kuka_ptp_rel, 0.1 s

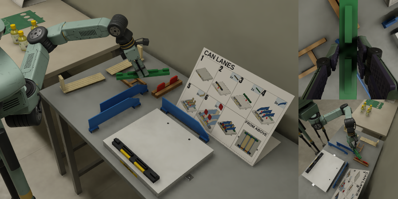R joints -54 104 69 107 80 85 -27, 745 -64 145, 33 -20 -92, -51 -86 0, 29. Torso joints 587. Base. Camera -15 -959 966, 51 57 -64, 75 -66 1

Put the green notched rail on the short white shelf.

PTP_REL {A1 2.22, A2 -0.02, A3 0.00, A4 -0.63, A5 -0.91, A6 0.11, A7 2.40}
GRIP(19.2)
